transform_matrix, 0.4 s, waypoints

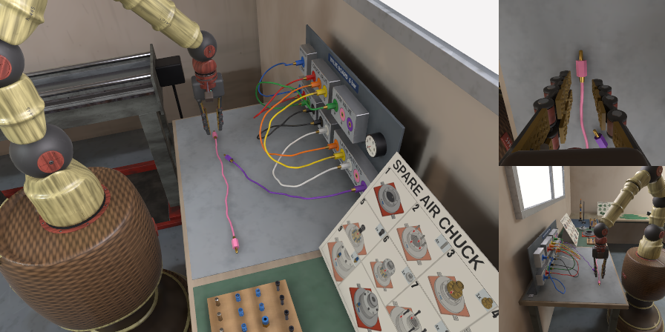R 482 169 824, -2 7 -100, 98 -22 -3, 27. Base. Camera 256 -801 1506, 24 71 -66, 91 -40 -9
matrix: 0.221 0.975 -0.018 0.482 0.973 -0.219 0.071 0.169 0.065 -0.033 -0.997 0.824; gripper: 0.027
base: 0.000 0.000 0.000

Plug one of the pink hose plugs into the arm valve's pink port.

matrix: 0.223 0.975 -0.013 0.482 0.972 -0.221 0.074 0.170 0.069 -0.029 -0.997 0.817
